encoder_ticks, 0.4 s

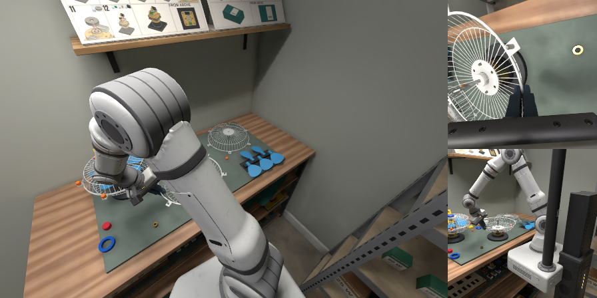R joints -33 24 117 -30 57 48, 456 147 127, 5 -47 -88, -10 87 -48, 3. Torso joints 519. Base. Camera -2 111 707, 66 -35 -67, -47 -88 0
1669,2326,3376,1704,2695,2591,3,519,0,0,2048

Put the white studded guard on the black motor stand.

1669,2326,3376,1704,2695,2591,22,519,0,0,2048
